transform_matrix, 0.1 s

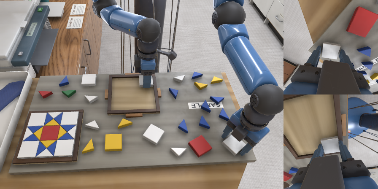R 367 -25 45, 0 0 -100, -100 -6 0, 53. L 635 258 39, 0 -1 -100, -80 -60 0, 63. Base. Camera 957 -54 669, -63 2 -77, 0 100 2
right matrix: 0.062 -0.998 0.003 0.367 -0.998 -0.062 -0.002 -0.025 0.002 -0.003 -1.000 0.045; gripper: 0.053
left matrix: 0.598 -0.802 -0.002 0.635 -0.802 -0.598 -0.005 0.258 0.003 0.005 -1.000 0.039; gripper: 0.063
base: 0.000 0.000 0.000

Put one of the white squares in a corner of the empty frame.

right matrix: 0.062 -0.998 0.001 0.367 -0.998 -0.062 -0.003 -0.024 0.003 -0.001 -1.000 0.043; gripper: 0.068
left matrix: 0.598 -0.802 -0.002 0.636 -0.802 -0.598 -0.005 0.258 0.003 0.004 -1.000 0.039; gripper: 0.049
